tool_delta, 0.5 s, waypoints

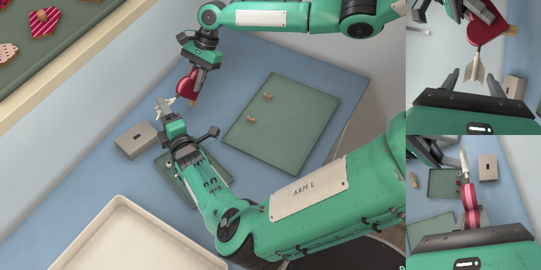R -57 867 858, -30 88 -37, -76 1 65, 23. L -137 855 750, -42 2 91, 1 100 -2, 67. Base. Camera 1033, -3 79 61, 100 3 0

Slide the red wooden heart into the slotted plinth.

R500499499500500500477 L500499441499500500500 B500500500
